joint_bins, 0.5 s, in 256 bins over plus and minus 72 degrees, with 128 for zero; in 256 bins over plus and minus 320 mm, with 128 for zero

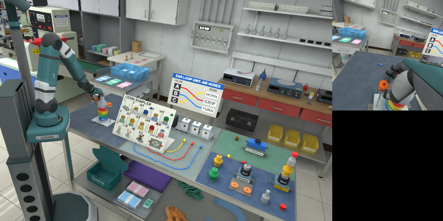R joints -51 10 142 -16 40, 318 368 1037, -16 42 -90, 94 34 0, 24, tips 5 30 122, 24 69 125, 6 69 125. Torso joints 701. Base. Camera 334 -1233 1786, 29 83 -47, 95 -29 9

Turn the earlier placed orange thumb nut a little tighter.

136 112 120 156 107 109 131 127 128 128 128 128 128 128 128 128 128 128 128
